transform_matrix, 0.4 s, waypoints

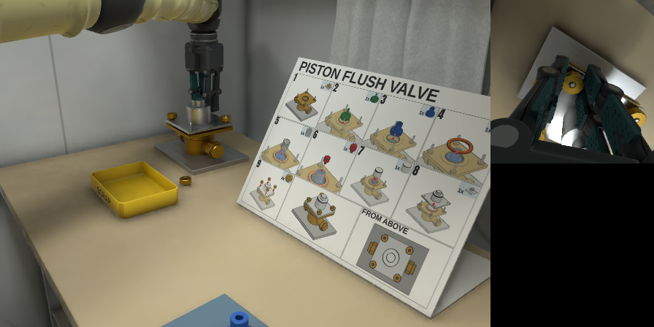R 901 280 108, -1 0 -100, 28 -96 -1, 21. Camera 333 -757 437, 51 77 -38, 83 -55 0
matrix: 0.961 0.277 -0.010 0.901 0.277 -0.961 0.004 0.280 -0.009 -0.007 -1.000 0.108; gripper: 0.021

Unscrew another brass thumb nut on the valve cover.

matrix: 0.457 0.890 -0.007 0.902 0.890 -0.457 0.004 0.281 0.000 -0.008 -1.000 0.109; gripper: 0.013
